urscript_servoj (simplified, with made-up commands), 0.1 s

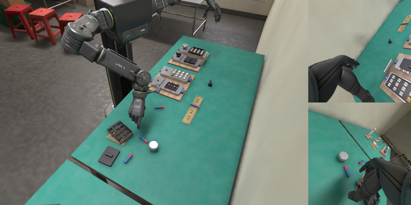R joints 111 46 -138 100 62 -70 120, 550 -336 82, 0 0 -100, 56 -83 0, 39, tips 13 4 104, 13 74 105, 5 37 62, -8 34 55, -18 33 50. L joints -62 64 91 126 89 -82 10, 328 465 264, 0 0 -100, -100 0 0, 81, tips 13 10 103, 18 -89 104, 3 -90 105, -11 -90 102, -24 -88 86. Torso joints 693. Base. Camera 985 -664 763, -51 48 -72, 69 73 0
right: servoj([1.9447, 0.7987, -2.4083, 1.7530, 1.0790, -1.2152, 2.0869])
right: rq_move(132)
right: set_thumb([0.013, 0.004, 0.104])
right: set_index([0.013, 0.074, 0.105])
right: set_middle([0.005, 0.037, 0.062])
right: set_ring([-0.008, 0.034, 0.055])
right: set_little([-0.018, 0.033, 0.050])
left: servoj([-1.0879, 1.1113, 1.5866, 2.2030, 1.5529, -1.4229, 0.1750])
left: rq_move(0)
left: set_thumb([0.013, 0.010, 0.103])
left: set_index([0.018, -0.089, 0.104])
left: set_middle([0.003, -0.090, 0.105])
left: set_ring([-0.011, -0.090, 0.102])
left: set_little([-0.024, -0.088, 0.086])
set_torso([0.693])
set_base([0.000, 0.000, 0.0000])

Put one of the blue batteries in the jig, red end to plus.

right: servoj([1.8149, 0.7824, -2.3283, 1.4224, 1.1615, -1.2055, 1.9916])
right: set_index([0.013, 0.075, 0.105])
left: servoj([-1.0894, 1.1106, 1.5851, 2.2038, 1.5515, -1.4209, 0.1750])
set_torso([0.694])
set_base([0.000, 0.000, 0.0003])
